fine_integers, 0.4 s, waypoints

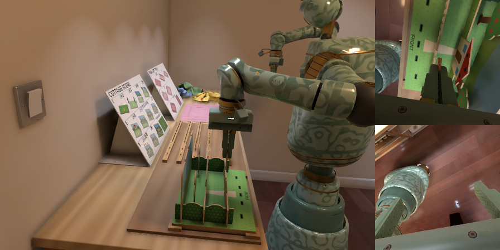R 283 -384 231, -1 0 -100, 0 -100 0, 110. L 295 538 153, 0 -1 -100, 96 29 0, 2. Base. Camera 143 1210 461, 35 -88 -32, -92 -39 3
28316,-38424,23133,31410,-65,-141,11000,29487,53835,15267,18748,25141,-37,212,0,0,0

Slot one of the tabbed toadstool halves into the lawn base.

28344,-38428,23122,31402,-71,65,11000,23734,60684,13389,18686,25229,-11,25,28,-49,-5
